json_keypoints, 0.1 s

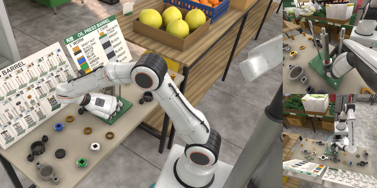R 538 -159 40, 9 -58 -81, -99 -17 1, 35, tips 21 28 176, 21 106 178, 9 62 101, -14 57 88, -31 57 80. Base. Camera 73 635 959, 27 -69 -67, -91 -41 6
{"arm": {"points": [526.4, -89.9, 137.6, 564.6, -154.8, 40.3, 510.8, -163.9, 40.6], "thumb": [20.7, 28.0, 176.4], "index": [21.3, 105.8, 178.1], "middle": [9.2, 62.1, 101.2], "ring": [-14.1, 57.2, 88.1], "little": [-30.6, 56.6, 80.0]}, "base": [0.0, 0.0, 0.000]}

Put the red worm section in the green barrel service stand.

{"arm": {"points": [525.8, -90.6, 141.1, 564.0, -155.6, 43.7, 510.0, -164.7, 44.0], "thumb": [20.9, 27.7, 176.4], "index": [21.2, 105.5, 178.1], "middle": [9.2, 62.4, 104.6], "ring": [-14.1, 57.2, 91.0], "little": [-30.6, 56.5, 81.9]}, "base": [-0.2, -0.1, 0.000]}
